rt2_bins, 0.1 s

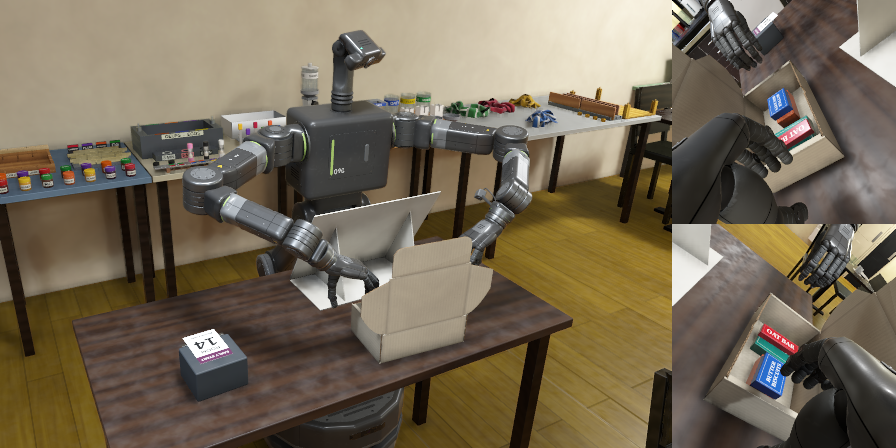R 482 -222 135, 2 14 -99, 13 98 14, 74, tips 15 2 124, 21 91 125, 4 91 125, -12 92 122, -28 93 108. L 493 121 143, 0 -8 -100, -1 100 -8, 40, tips 15 -19 125, 21 -74 126, 4 -74 125, -13 -75 122, -28 -76 109. Base. Camera 1576 -886 885, -80 45 -40, 48 88 3

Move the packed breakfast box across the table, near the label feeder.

0 130 131 126 129 128 129 83 128 132 128 128 125 128 128 124 128 128 125 128 128 125 128 130 123 126 126 128 127 167 128 126 128 128 130 128 128 128 128 128 130 128 128 130 128 128 128 128
